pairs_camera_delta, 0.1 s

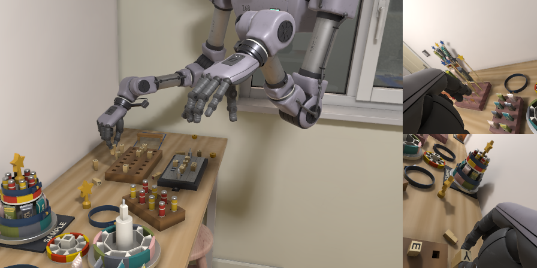R -318 38 1372, -7 95 30, -59 20 -78, 3, tips 14 34 124, 21 59 125, 5 44 66, -11 40 58, -27 38 54. L 22 -39 797, -19 95 23, 80 1 60, 96, tips 15 12 123, 26 -105 124, 5 -106 125, -16 -106 122, -40 -102 103. Base. Camera 620, 5 -94 -33

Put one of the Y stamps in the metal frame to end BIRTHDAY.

R: position x=+61 y=-3 z=+21 rotation rx=+0.5 ry=-16.8 rz=-6.5 grip=-3 thumb thumb_x=+4 thumb_y=+15 thumb_z=-5 index index_x=-1 index_y=-14 index_z=-5 middle middle_x=+0 middle_y=+0 middle_z=-3 ring ring_x=+0 ring_y=+1 ring_z=-1 little little_x=+0 little_y=+1 little_z=-1 | L: position x=+0 y=+0 z=+0 rotation rx=-0.1 ry=+0.0 rz=+0.0 | base forward=+0 left=+0 turn_left=+0.0
